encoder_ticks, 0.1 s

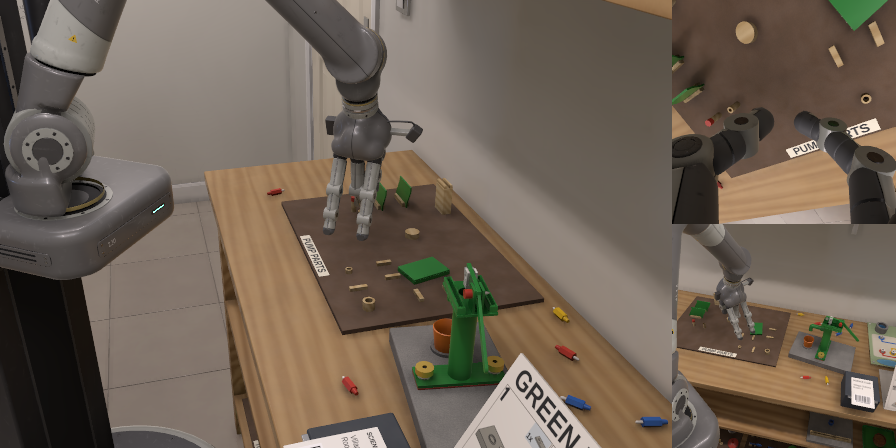R joints -35 19 -3 116 12 44 93, 458 328 139, 0 27 -96, 0 -96 -27, 17, tips 0 -21 176, 30 124 157, 0 19 179, -30 124 157. Torso joints 740. Camera 818 -793 675, -31 83 -46, 94 35 0
1648,2270,2012,3367,2185,2552,3106,17,0,-21,176,30,124,157,0,19,179,-30,124,157,740

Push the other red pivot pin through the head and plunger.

1552,2340,1998,3270,2106,2648,3247,22,0,-24,176,30,124,157,0,21,179,-30,124,157,740
